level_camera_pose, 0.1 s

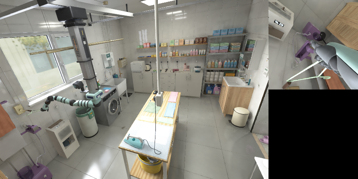R -1482 854 1565, -95 23 22, 9 85 -52, 0, tips 59 98 79, 23 56 72, 5 53 76, -12 52 75, -29 49 70. Base. Camera 2083, -5 41 91, 99 11 0
R130714641405523522509585448000t500500500i500500500m500500500r500500500l500500500 B500500500

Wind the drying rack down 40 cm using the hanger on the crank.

R128716642405521522507586449000
